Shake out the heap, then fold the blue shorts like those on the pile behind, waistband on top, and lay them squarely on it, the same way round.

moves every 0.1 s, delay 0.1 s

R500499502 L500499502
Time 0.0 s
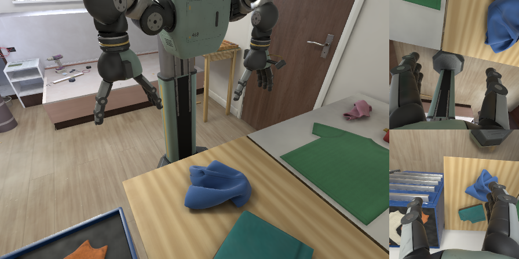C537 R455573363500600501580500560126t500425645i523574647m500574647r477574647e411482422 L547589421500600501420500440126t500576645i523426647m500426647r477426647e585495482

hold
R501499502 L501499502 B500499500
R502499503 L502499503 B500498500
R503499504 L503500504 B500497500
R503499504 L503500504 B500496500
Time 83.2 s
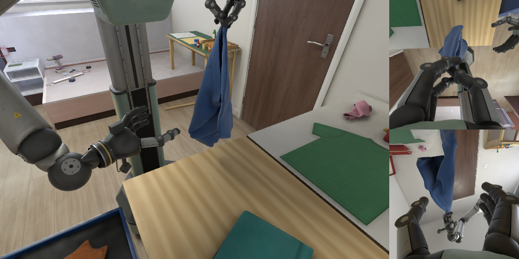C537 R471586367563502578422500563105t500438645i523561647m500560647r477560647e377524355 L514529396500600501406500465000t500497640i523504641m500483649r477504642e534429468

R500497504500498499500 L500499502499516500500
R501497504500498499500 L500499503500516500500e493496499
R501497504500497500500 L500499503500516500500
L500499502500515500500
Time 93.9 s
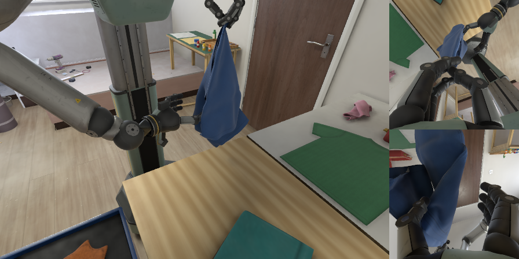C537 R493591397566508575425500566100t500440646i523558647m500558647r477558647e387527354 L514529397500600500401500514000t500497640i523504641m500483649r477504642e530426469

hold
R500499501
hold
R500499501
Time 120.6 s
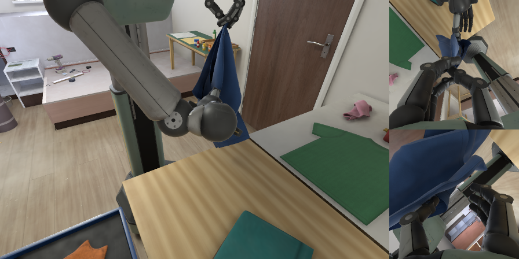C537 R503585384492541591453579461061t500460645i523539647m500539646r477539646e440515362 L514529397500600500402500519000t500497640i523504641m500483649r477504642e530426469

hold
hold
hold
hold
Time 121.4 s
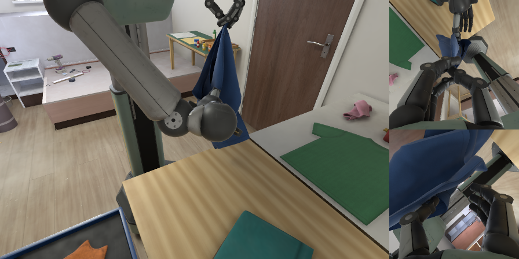C537 R503586384492541591453579461061t500460645i523539647m500539646r477539646e440515362 L514529397500600500402500519000t500497640i523504641m500483649r477504642e530426469

hold
hold
hold
hold
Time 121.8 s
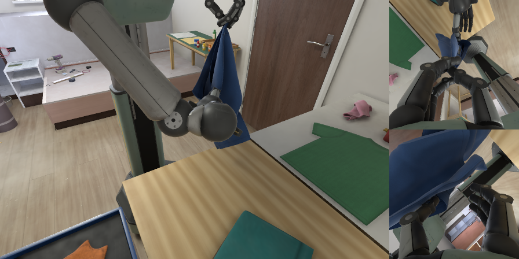C537 R503586384492541591453579461061t500460645i523539647m500539646r477539646e440515362 L514529397500600500402500519000t500497640i523504641m500483649r477504642e530426469

hold
hold
hold
hold
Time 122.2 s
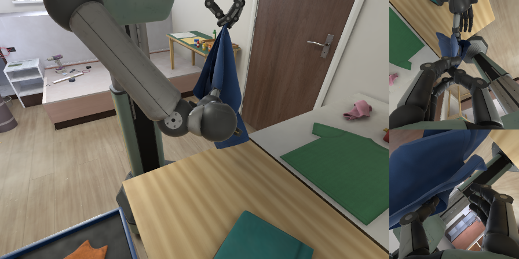C537 R503586384492541591453579461061t500460645i523539647m500539646r477539646e440515362 L514529397500600500402500519000t500497640i523504641m500483649r477504642e530426469

hold
hold
hold
hold
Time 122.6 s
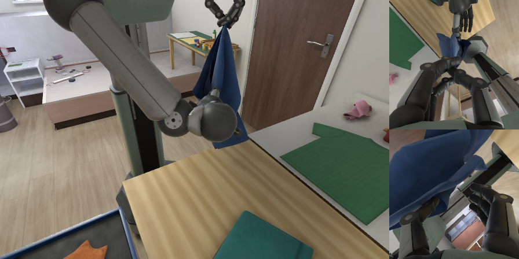C537 R503586384492541591453579461061t500460645i523539647m500539646r477539646e440515362 L514529397500600500402500519000t500497640i523504641m500483649r477504642e530426469

hold
hold
hold
hold
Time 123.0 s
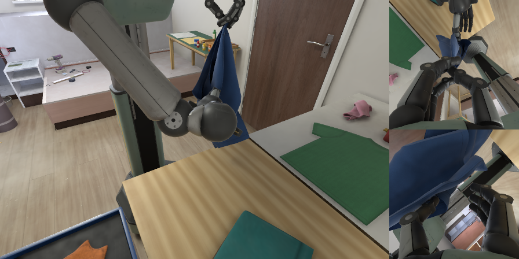C537 R503586384492541591453579461061t500460645i523539647m500539646r477539646e440515362 L514529397500600500402500519000t500497640i523504641m500483649r477504642e530426469

hold
hold
R497496502
R495493503
R494492503
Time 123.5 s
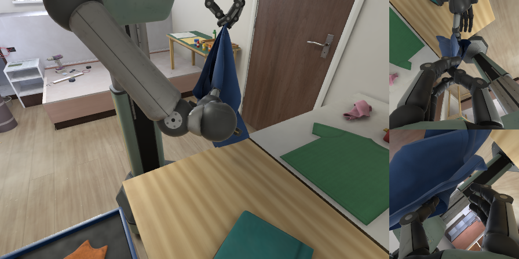C537 R502585384492541591453579461061t500460645i523539647m500539646r477539646e440515362 L514529397500600500402500519000t500497640i523504641m500483649r477504642e530426469

R494492502
R494493502
R495493502
R496495502
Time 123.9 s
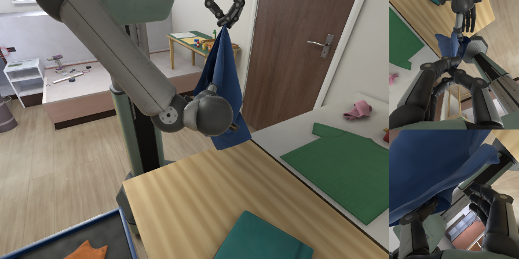C537 R500582385493541591453579461061t500460645i523539647m500539646r477539646e438510360 L514529397500600500402500519000t500497640i523504641m500483649r477504642e530426469

hold
hold
hold
hold
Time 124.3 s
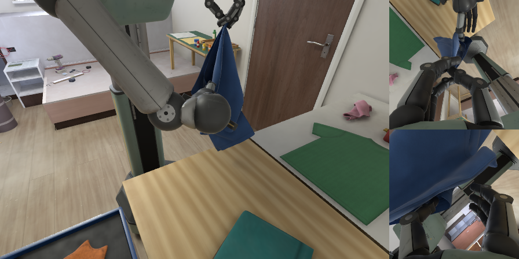C537 R499581385493541591453579461061t500460645i523539647m500539646r477539646e438509359 L514529397500600500402500519000t500497640i523504641m500483649r477504642e530426469

hold
hold
hold
hold
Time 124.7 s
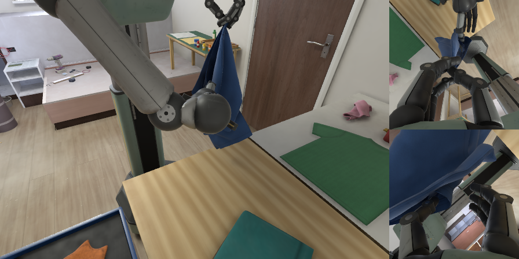C537 R499581385493541591453579461061t500460645i523539647m500539646r477539646e438509359 L514529397500600500402500519000t500497640i523504641m500483649r477504642e530426469

hold
hold
hold
R499499502
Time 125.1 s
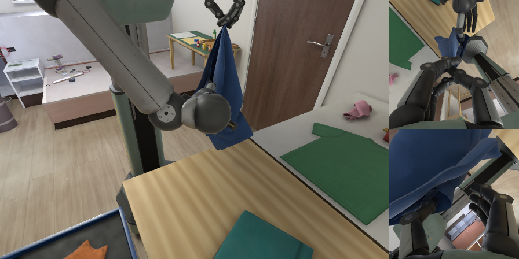C537 R499581385492541591453579461061t500460645i523539647m500539646r477539646e438509359 L514529397500600500402500519000t500497640i523504641m500483649r477504642e530426469

hold
hold
hold
hold
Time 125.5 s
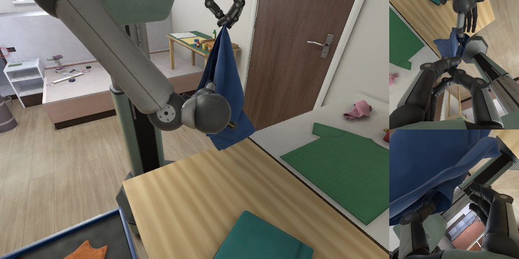C537 R499581385492541591453579461061t500460645i523539647m500539646r477539646e438509359 L514529397500600500402500519000t500497640i523504641m500483649r477504642e530426469

hold
hold
hold
hold
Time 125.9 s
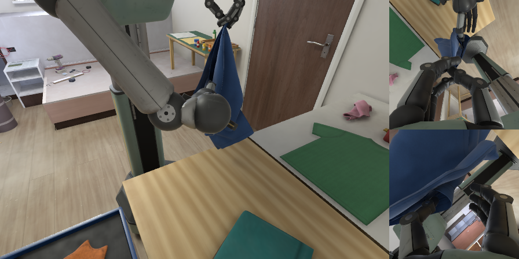C537 R499581385492541591453579461061t500460645i523539647m500539646r477539646e438509359 L514529397500600500402500519000t500497640i523504641m500483649r477504642e530426469

hold
hold
hold
hold
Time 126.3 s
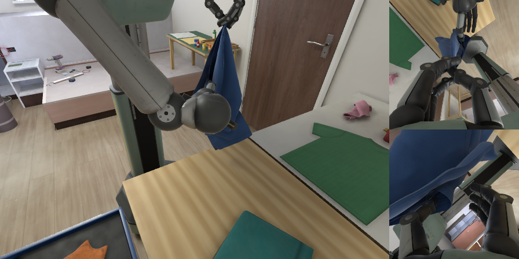C537 R499581385492541591453579461061t500460645i523539647m500539646r477539646e438509359 L514529397500600500402500519000t500497640i523504641m500483649r477504642e530426469

hold
hold
hold
hold
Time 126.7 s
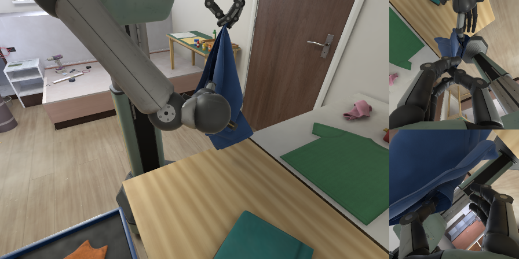C537 R499581385492541591453579461061t500460645i523539647m500539646r477539646e438509359 L514529397500600500402500519000t500497640i523504641m500483649r477504642e530426469

hold
hold
hold
R500500502t500501500m500499500r500499500
Rt500504500i500496500m500496500r500496500
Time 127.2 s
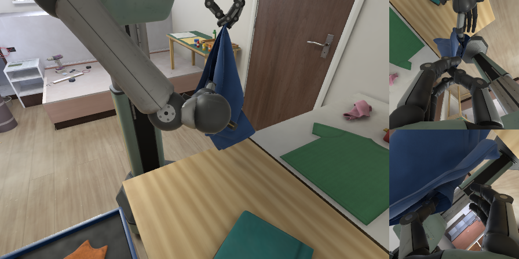C537 R499581385492541591453579461061t500460645i523539647m500539646r477539646e438509359 L514529397500600500402500519000t500497640i523504641m500483649r477504642e530426469

R500500503t500505500i500495500m500495500r500495500
R500500503t500505500i500495500m500495500r500495500
R500501503t500505500i500495500m500495500r500495500
Rt500505500i500495500m500495500r500495500
